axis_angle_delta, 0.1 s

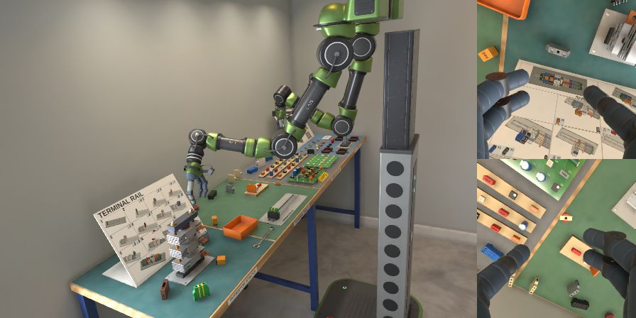R 517 -220 292, -1 0 -100, -64 77 1, 52, tips 0 -35 146, 12 34 147, -12 34 147. L 565 509 213, 0 0 -100, -17 99 0, 53, tips 0 36 146, 12 -35 147, -12 -34 146. Base. Camera -297 1515 779, 52 -80 -31, -85 -51 -10

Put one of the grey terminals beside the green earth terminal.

right position: -0.1 0.1 -2.7; rotation: -0.10 -0.96 0.28 0.1; gripper: 5.2; thumb: 0.0 0.0 0.0; index: 0.0 0.0 0.0; middle: 0.0 0.0 0.0
left position: -0.1 0.1 -2.7; rotation: 0.07 -0.98 0.21 0.1; gripper: 5.3; thumb: 0.0 0.0 0.0; middle: 0.0 0.0 0.0
base: 0.0 0.0 0.0
